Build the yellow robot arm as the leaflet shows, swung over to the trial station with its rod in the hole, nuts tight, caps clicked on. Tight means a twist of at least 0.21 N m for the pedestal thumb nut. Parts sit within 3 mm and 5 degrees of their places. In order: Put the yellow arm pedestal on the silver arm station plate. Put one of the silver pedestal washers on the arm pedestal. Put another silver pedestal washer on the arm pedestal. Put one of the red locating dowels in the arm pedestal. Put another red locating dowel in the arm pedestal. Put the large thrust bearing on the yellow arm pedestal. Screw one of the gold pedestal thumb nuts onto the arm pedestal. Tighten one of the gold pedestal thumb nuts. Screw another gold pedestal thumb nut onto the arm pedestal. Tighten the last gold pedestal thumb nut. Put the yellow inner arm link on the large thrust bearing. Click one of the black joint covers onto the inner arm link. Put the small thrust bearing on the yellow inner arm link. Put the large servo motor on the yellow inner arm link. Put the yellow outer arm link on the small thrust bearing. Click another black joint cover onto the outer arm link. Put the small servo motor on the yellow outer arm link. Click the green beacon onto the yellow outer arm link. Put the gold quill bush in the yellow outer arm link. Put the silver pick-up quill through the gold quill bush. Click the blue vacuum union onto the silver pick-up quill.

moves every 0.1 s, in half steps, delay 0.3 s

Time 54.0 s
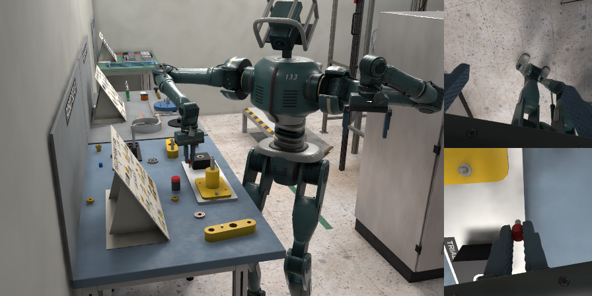C519 R473665663499600501410500457013e439588726 L617606581499600499402500518110e677584612

hold
hold
hold
hold
R509490482
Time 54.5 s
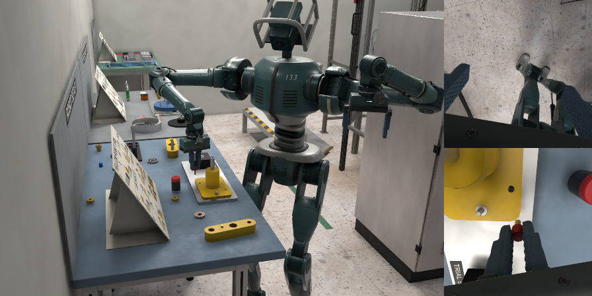C519 R479667652499600501413500450013e438587711 L617606581499600499402500518110e677584612

R520480463498500498500
R524478457
R520484465
R511504479
R504524494
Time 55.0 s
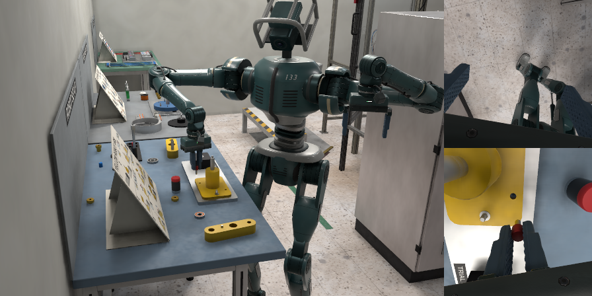C519 R481665649500600500413500450013e439587707 L617606582499600499402500518110e677584612

R500534500
R500534500
R500530500
R500524500e502504492
R500520500
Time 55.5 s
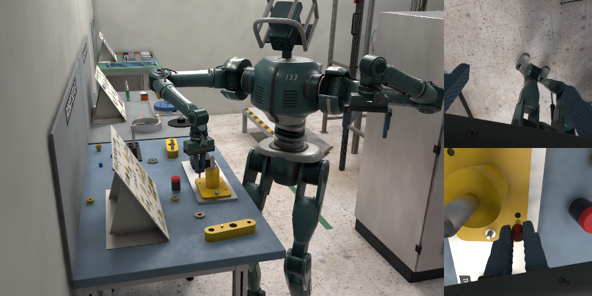C519 R484667644500600500413500450013e439588701 L617606581499600499402500518110e677584612

R498516500
R500516500
R500514500
R500514500
R500514500
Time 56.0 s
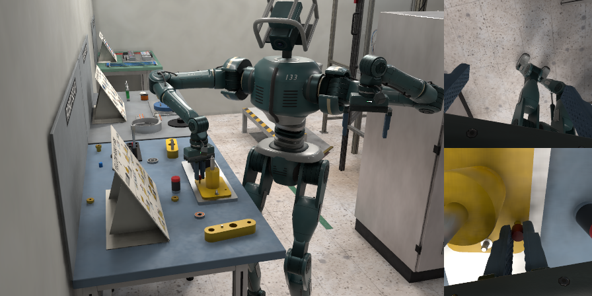C519 R484674644500600500413500450013e440590699 L617606581499600499402499518110e677584612

hold
hold
hold
R500500500500500500515
hold
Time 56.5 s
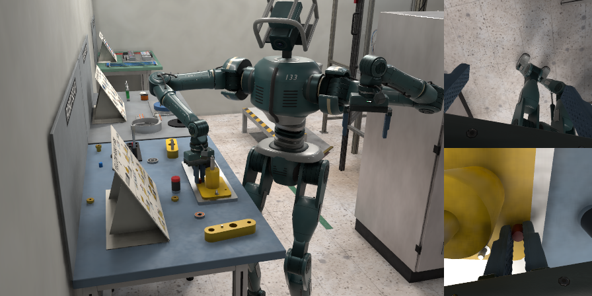C519 R484677644500600500413500450013e440592698 L617606581499600499402500518110e677584612

hold
hold
R500490500
R500470500
R500454500
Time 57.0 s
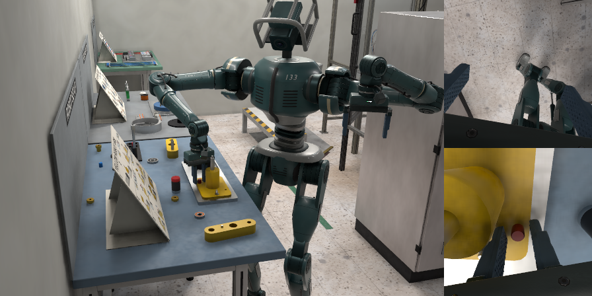C519 R484677644500600500413500450028e440592698 L617606581499600499402499518110e677584612

R500448500
R500446500
R500446500
R500444500
R498444502e500470510
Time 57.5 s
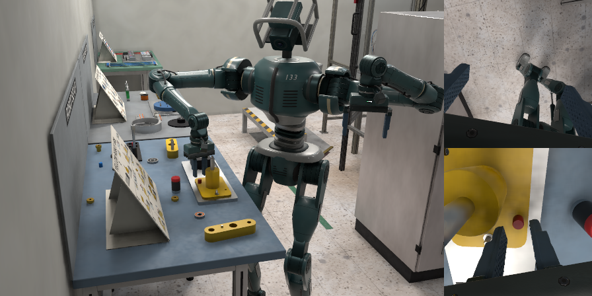C519 R484668644500600500413500450028e440588701 L617606581499600499402499518110e677584612

R492448508
R483454521500502500500
R466464540500506500500
R447478562500510500500
R433486579502512500500
